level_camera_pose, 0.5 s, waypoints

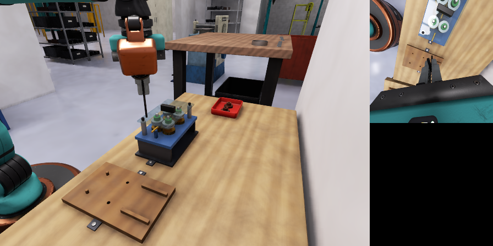R -101 161 453, 0 100 2, 98 0 19, 4. Camera 412, 0 49 87, 100 0 0
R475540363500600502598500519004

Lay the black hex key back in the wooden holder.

R457543334500600502596499527000
